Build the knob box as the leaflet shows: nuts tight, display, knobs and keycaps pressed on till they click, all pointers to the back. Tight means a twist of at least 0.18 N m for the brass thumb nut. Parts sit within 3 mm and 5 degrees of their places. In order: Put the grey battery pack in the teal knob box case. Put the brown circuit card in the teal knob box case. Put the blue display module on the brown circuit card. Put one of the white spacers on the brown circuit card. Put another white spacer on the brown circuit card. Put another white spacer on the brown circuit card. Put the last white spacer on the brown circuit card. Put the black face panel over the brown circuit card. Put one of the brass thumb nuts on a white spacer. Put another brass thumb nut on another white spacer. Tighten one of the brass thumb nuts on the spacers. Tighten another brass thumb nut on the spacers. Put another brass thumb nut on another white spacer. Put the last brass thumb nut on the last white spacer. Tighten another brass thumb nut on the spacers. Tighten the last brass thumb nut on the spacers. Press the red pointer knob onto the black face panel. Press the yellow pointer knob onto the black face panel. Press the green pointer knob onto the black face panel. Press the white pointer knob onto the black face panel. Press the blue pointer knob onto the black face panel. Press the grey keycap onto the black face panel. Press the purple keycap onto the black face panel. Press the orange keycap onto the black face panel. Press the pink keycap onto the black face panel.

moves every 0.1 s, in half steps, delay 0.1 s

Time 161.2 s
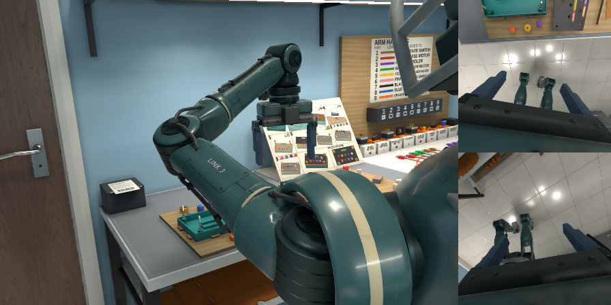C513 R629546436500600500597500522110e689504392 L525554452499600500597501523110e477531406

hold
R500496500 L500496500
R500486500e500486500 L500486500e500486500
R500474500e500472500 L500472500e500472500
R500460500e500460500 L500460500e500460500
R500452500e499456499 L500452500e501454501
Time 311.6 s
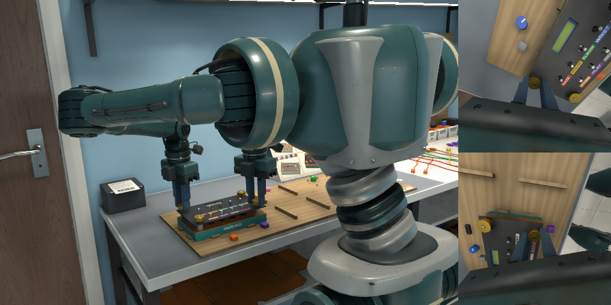C513 R511594495501600501569500427023e579550524 L461593492500600500560500420023e427517428

R499502501500624500500e501498501 L499504499499624501500
R499502501500624500500e501504499 L497504497499624501500
R499502501499622501500e503502500 L496504499499624501500
R500502503499624501500e503506497 L496504499499626501500
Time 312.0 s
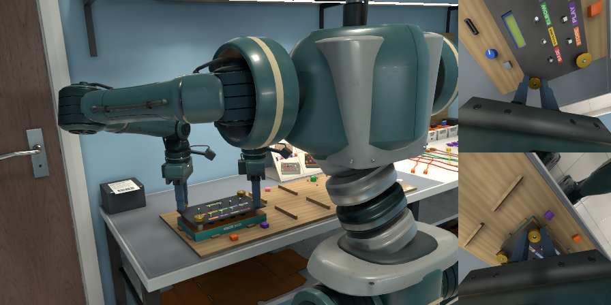C513 R511594495501600501487501401023e578550525 L461593492500600500475500403023e427516429

R500502503500622500500e501498501 L496504499499624501500
R500502503500624500500e500500500 L496504499499624501500
R500502503500624500500e501498501 L496504499499624501500
R500502503499616499514e500502500 L496504499499618501515
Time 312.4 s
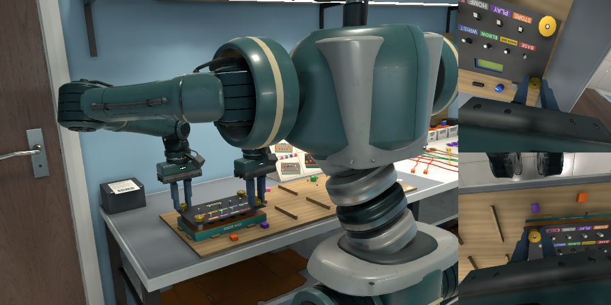C513 R511594495500600501415501447023e579550524 L461593492500600500409500458023e428514429

R500502503499574499510 L496504499499576501510
R500500500500530500500 L497502500499530501500
hold
R500500497500492500500 L500498500500492500500
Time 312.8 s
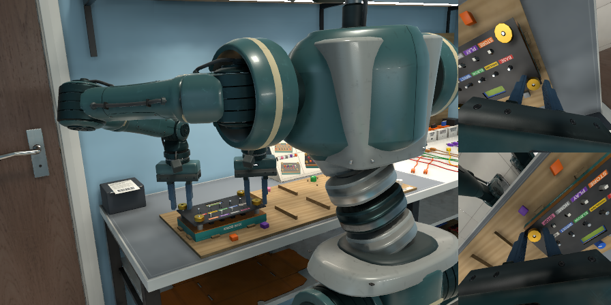C513 R511594495501600501400501501033e579550524 L460594491500600499401500513033e428514429

R500500500500450500500 L500500500500450500500
R500500500500404500500 L500502500500406500500
R500500500500382500500 L500502500501382501500e500500500
R500500500500376500500 L500500500501376501500
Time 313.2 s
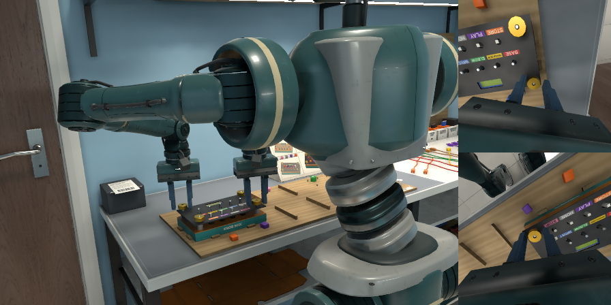C513 R511594495500600501406501467033e578548526 L460594491500600499402500480033e428515429

R500500500500376500500 L501498501500376500500
R500500500500378500500 L500500500500378500500
R499500499500378500500 L500500500500378500500
R500500500500376500500 L501502499500376500500e500502500
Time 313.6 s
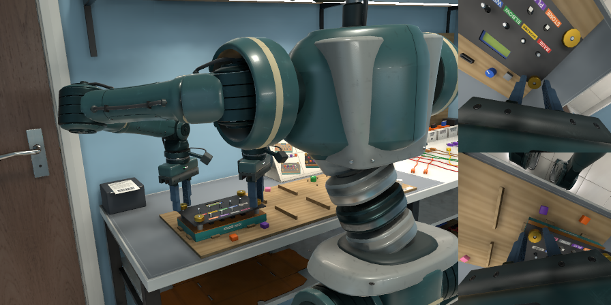C513 R511594495501600501466501406033e577540529 L460594492500600499454499411033e428516429

R501500499500376500500 L500500500501376501500
R500500500499376501500 L500500500501376501500
R500500500499378499500 L500500500500378500500
R500500500500376500500 L500500500500376500500e501508501
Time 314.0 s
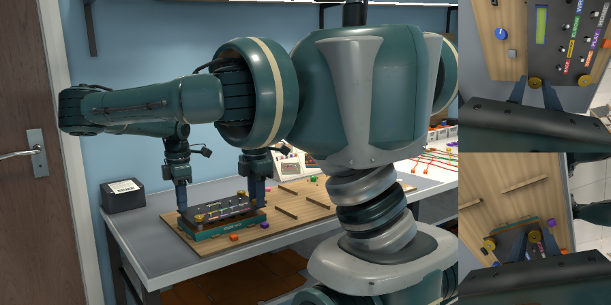C513 R511594495500600501552501414033e576534531 L460594492499600499540500408033e427517429

R499500499500376500500 L500500500500376500500
R500500500500376500500 L501500501501376501500
R500500500500376500500 L500500500501376501500e498504496
R500500500500378500500 L500500500501378499500
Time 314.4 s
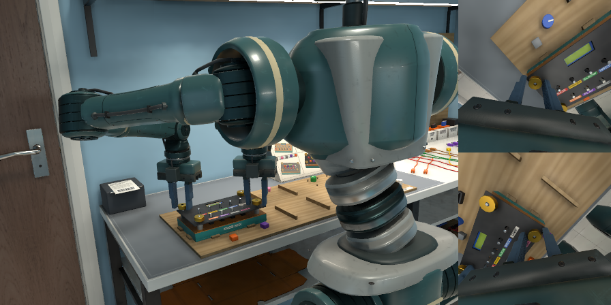C513 R510594495500600501599500487033e575529532 L460594492499600499597501475033e428519428

R501500499500378500500 L500500500501376499500
R500498500500378500500 L500502500500378500500e501506501
R500500500500376500500 L500500500500378500500
R500500500500376500500 L500500500500378500500
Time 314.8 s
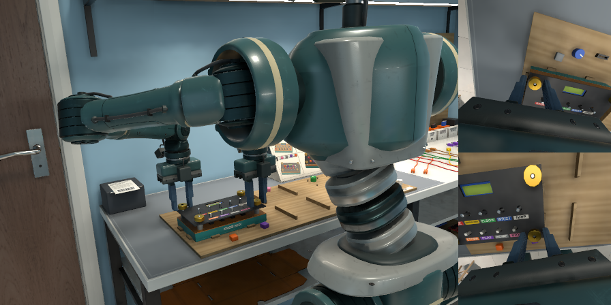C513 R511594495500600501573499568033e574525532 L460594492500600499581501559033e428520428

R500500500500378500500 L500500497500376500500
R500500500500386500467 L500500500501384501467e500506497
R500500500500428500500 L500500500500428500500
R500500500500472500500 L501500501500472500500
